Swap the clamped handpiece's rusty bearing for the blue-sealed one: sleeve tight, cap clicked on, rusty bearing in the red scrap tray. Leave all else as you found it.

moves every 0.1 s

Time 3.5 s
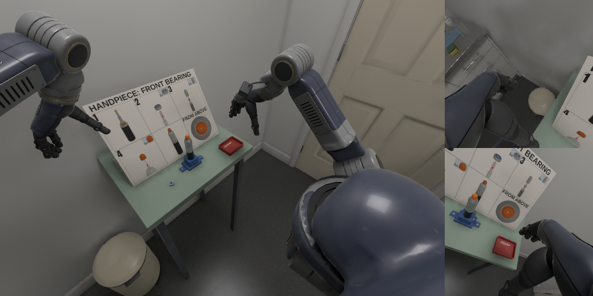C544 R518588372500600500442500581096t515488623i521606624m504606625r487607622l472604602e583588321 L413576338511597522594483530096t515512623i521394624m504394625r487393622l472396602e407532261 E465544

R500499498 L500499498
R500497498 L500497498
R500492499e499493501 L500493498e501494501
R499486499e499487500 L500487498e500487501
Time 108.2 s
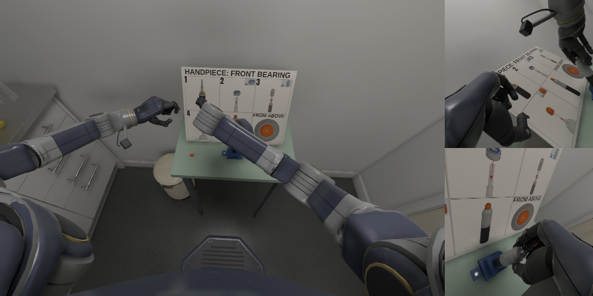C558 R514645348501600500584499555014t508533623i521565625m504558623r488559622l472561610e555613292 L457634366559573534437568463015t518474607i517432608m506456574r490460566l479461560e385577279 E503558

R498499502500501501500t500498500i500502500m500503500r500503500l500503500 L508514489492495510500
R498499502499492501500t502497500i500503500m500503500r500505500l500505500 L509517488491494512500
R499499501499470500500t504493500i500506500m500506500r500509500l500509500 L510517487491494512500
R500500500500452500500t507488501i500510500m500513501r500512500l500514500e539510483 L511517486491494512500
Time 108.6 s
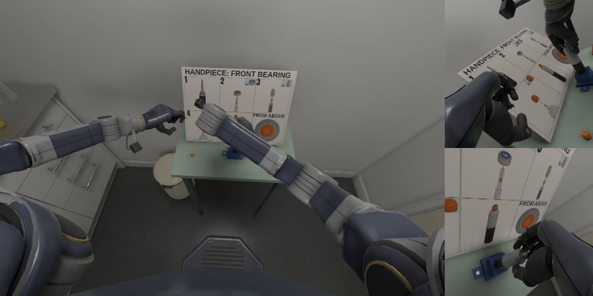C558 R514645349500600500572500570024t508527623i521568625m503563624r488564621l472566610e559614290 L460642360544586527430551450015t518474607i517432608m506456574r490460566l479461560e384571280 E503558

R501500498500446500500t508488501i500506500m501514501r500511500 L511517486490494513500
R501499497500446500500t505494501m501510501e542507476 L512517487490494513500
R501499497500446500500t502499501m500503501 L511517487491494512500
R501495498500454500500m500499501 L510518487491494512500
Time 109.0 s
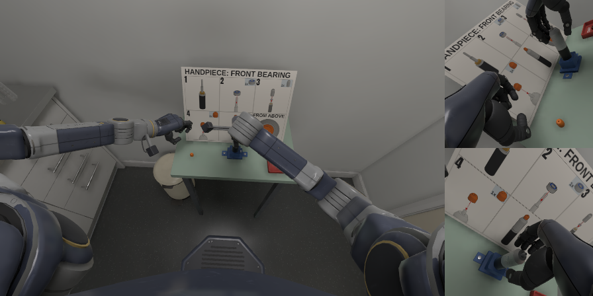C558 R514644349501600500497500600043t515517624i521574626m504576625r487575622l472577610e577617281 L464651354524596517428529437015t518474607i517432608m506456574r490460566l479461560e387563288 E503558

R500485498500475501500t500502500m500498500e518491501 L510519487490494513500
R500476499 L510518488490495512500
R501472499 L509516489491495511500
R504475498501499501500 L507516491493496510500
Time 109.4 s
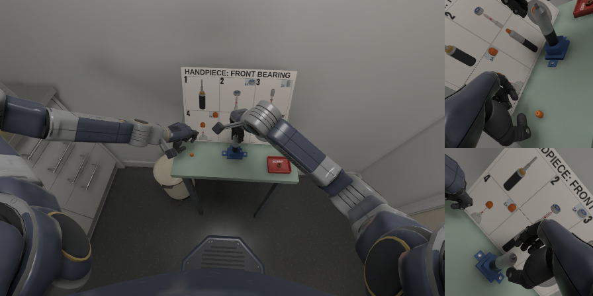C558 R514635348500600500476500597040t515519624i521574626m504574625r487575622l472577610e582613283 L467659349506600503431506428015t518474607i517432608m506456574r490460566l479461560e399554302 E503558

R512482497505497503500 L504516494497498506500
R520489496508495504500 L502514497499499502500
R525493495511493505500e519512461 L501507497
R529494495512491507500
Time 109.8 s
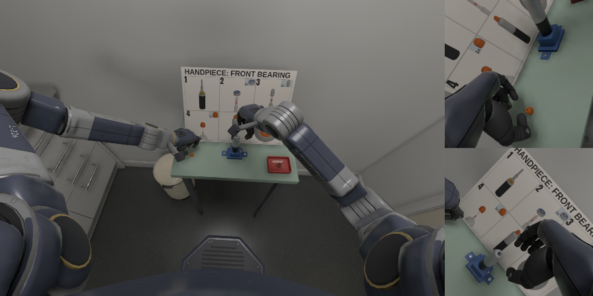C558 R521630348494599512469487594040t515519624i521574626m504574625r487575622l472577610e588616272 L468665347500600500432500426015t518474607i517432608m506456574r490460566l479461560e403556306 E503558

R530495495512491507500
R530496496513492507500
R530496497513492507500
R530495496512491506500
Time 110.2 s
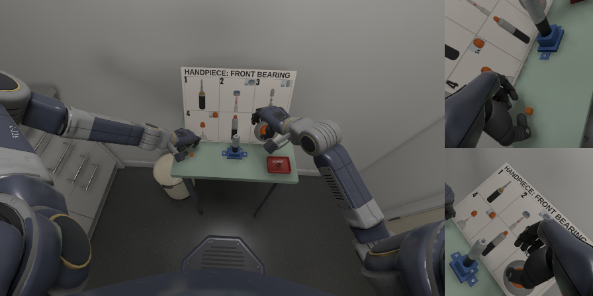C558 R534627347480594529459465584040t515519624i521574626m504574625r487575622l472577610e591621250 L468665347500600500432500427015t518474607i517432608m506456574r490460566l479461560e403556306 E503558

R530496496512491506500e518491467
R531496496512492507500
R531496496512492507500
R531497496512491507500
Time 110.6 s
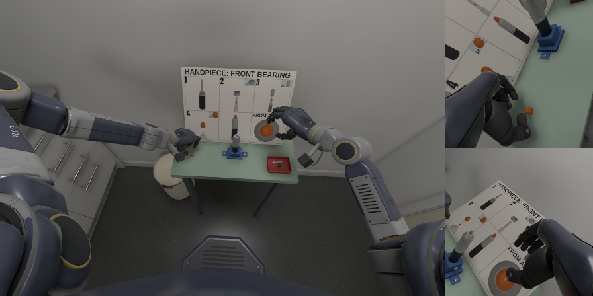C558 R546625346467584543454446570040t515519624i521574626m504574625r487575622l472577610e599617236 L468665347500600500432500427015t518474607i517432608m506456574r490460566l479461560e403556306 E503558

R529497497512492507500
R525496497512493506500
R519496498509494504500
R512497498506495503500
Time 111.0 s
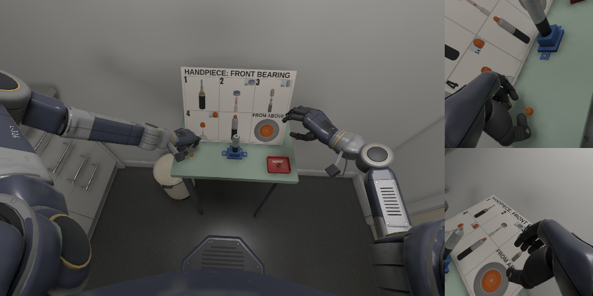C558 R558623346455573552453431555040t515519624i521574626m504574625r487575622l472577610e595619232 L468665347500600500432500427015t518474607i517432608m506456574r490460566l479461560e403556306 E503558

R505498498
hold
R499499499500500500500
hold
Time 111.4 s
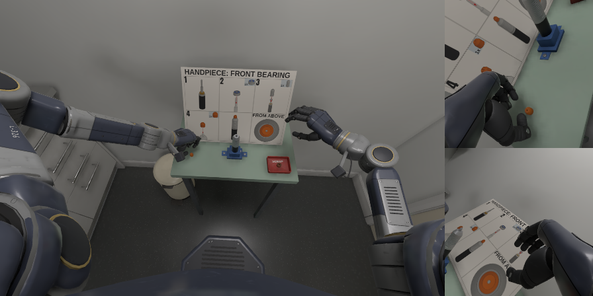C558 R559623346452571552452429552040t515519624i521574626m504574625r487575622l472577610e594620232 L468665347500600500432500427015t518474607i517432608m506456574r490460566l479461560e403556306 E503558

L500502499
L500509499
L500514499
L500513499
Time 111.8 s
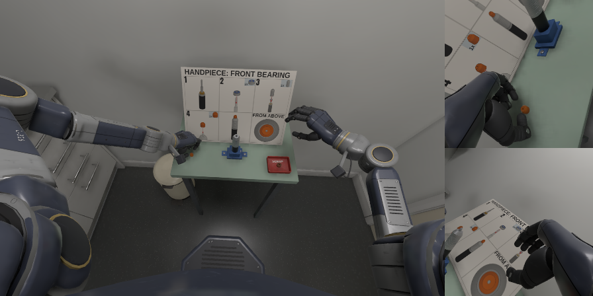C558 R559623346452571552453429552040t515519624i521574626m504574625r487575622l472577610e594620232 L468670347500600500432500427015t518474607i517432608m506456574r490460566l479461560e403560306 E503558

L499511499
L500510499
L500508499
L500504499
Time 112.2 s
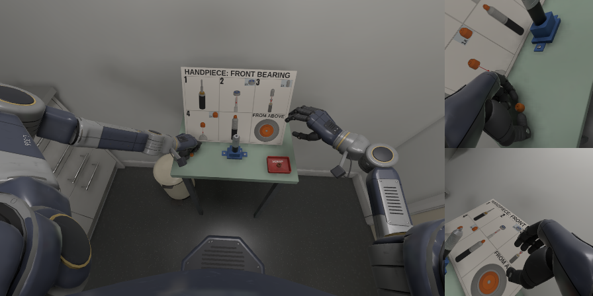C558 R559623346452571552452429552040t515519624i521574626m504574625r487575622l472577610e594620232 L468674347500600500432500427015t518474607i517432608m506456574r490460566l479461560e403564305 E503558

hold
hold
Lt500496500i501505500
hold
Lt500496500i501505500
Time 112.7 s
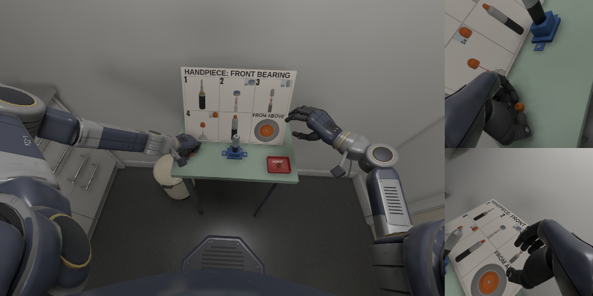C558 R559623346452571552452429552040t515519624i521574626m504574625r487575622l472577610e594620232 L468674347500600500432500427011t518472607i518436608m506456574r490460566l479461560e403565305 E503558

Lt500497500i500505500
Li500505500
Lt500498500i500505500
Lt500497500i501505500
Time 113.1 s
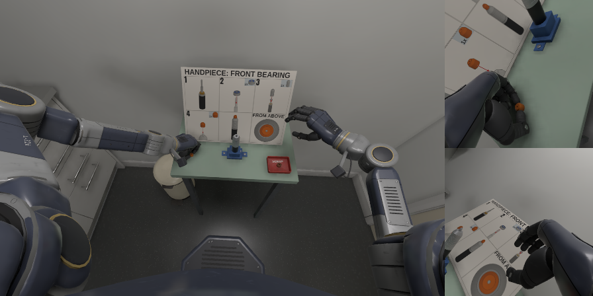C558 R559623346452571552452429552040t515519624i521574626m504574625r487575622l472577610e594620232 L468674347500600500432500427005t518469607i518441608m506456574r490460566l479461560e403565305 E503558

Lt500500499i500501499
Lt501498498i501503498m500500499r500499498l500500498
Lt501495497i501505496m500500497r500500497
Lt501494497i501506497l501500497
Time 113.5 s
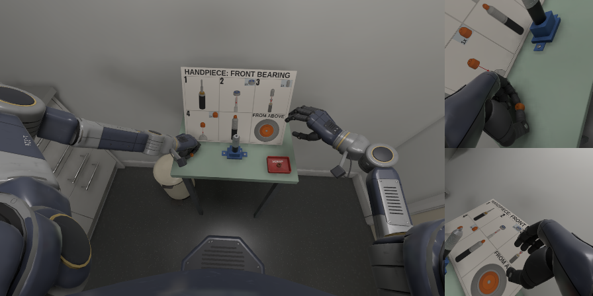C558 R559623346452571552452429552040t515519624i521574626m504574625r487575622l472577610e594620232 L468674347500600500432500427003t518467606i519442607m506456572r490460564l479461558e403565305 E503558

Lt500493497i501507497m500500497r500500497
Lm500500497r500500497l501500497
Lt500494498m500500497r500500497
Lm500500497r500500497l500500498
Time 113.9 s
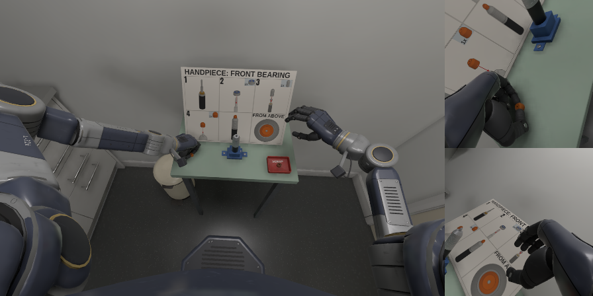C558 R559623346452571552452429552040t515519624i521574626m504574625r487575622l472577610e594620232 L468674347500600500432500427003t518466606i518442608m507456569r490460561l479460555e403565305 E503558

L500495499m500500497r500500497l500500498
L501485499
L505476499i501508496m500500497r500499497l500499498
L515473499500499500500
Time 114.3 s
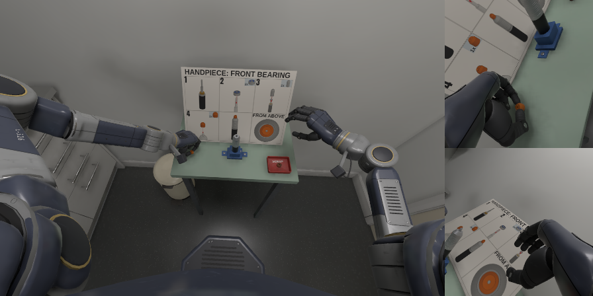C558 R559623346452571552452429552040t515519624i521574626m504574625r487575622l472577610e594620232 L470666347500600500432500426003t518467606i518442608m507456565r491460558l479460553e403559306 E503558

L526473500
L535472501500498500500m500499498r499499499l500499499
L540471501e533473517
L541471500500498500500e539471516
